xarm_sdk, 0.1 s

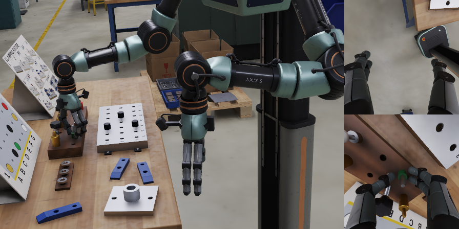R 522 -324 25, -1 1 -100, -48 88 1, 29, tips 0 -24 145, 12 22 146, -12 23 147. L 370 371 162, 0 0 -100, -54 -84 0, 126, tips 0 75 145, 12 -74 147, -12 -74 147. Base. Camera 761 1272 692, -33 -87 -37, -92 38 -6
right.set_servo_cartesian([521.9, -324.2, 25.3, 179.6, -0.2, -151.1])
right.set_gripper_position(196)
right.move_thumb(0.0, -23.6, 144.9)
right.move_index(11.5, 22.3, 146.3)
right.move_middle(-11.5, 22.8, 146.6)
left.set_servo_cartesian([370.5, 371.2, 161.7, -179.7, 0.1, -33.0])
left.set_gripper_position(850)
left.move_thumb(0.0, 75.1, 145.5)
left.move_index(11.5, -74.1, 146.5)
left.move_middle(-11.5, -74.1, 146.5)
base.move(0.0, 0.0, 0.0)

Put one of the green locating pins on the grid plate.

right.set_servo_cartesian([523.1, -324.3, 24.3, 179.9, -0.4, -151.0])
right.move_thumb(0.0, -23.2, 144.9)
right.move_index(11.5, 22.1, 146.2)
right.move_middle(-11.5, 22.9, 146.6)
left.set_servo_cartesian([370.7, 371.2, 161.6, -179.8, 0.1, -33.0])
